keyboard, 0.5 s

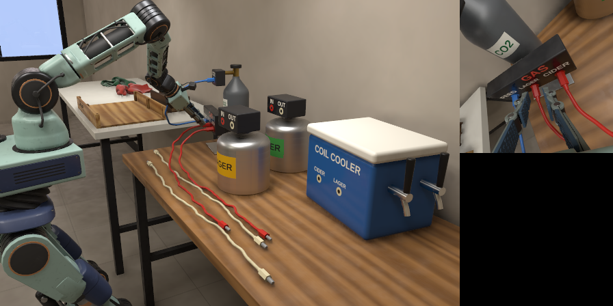R -128 396 1635, 51 71 48, 23 43 -87, 30. Base. Camera 542, 0 32 95, 100 1 0

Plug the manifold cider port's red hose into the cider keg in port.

> a2 r25 s108 k4 e13 l1
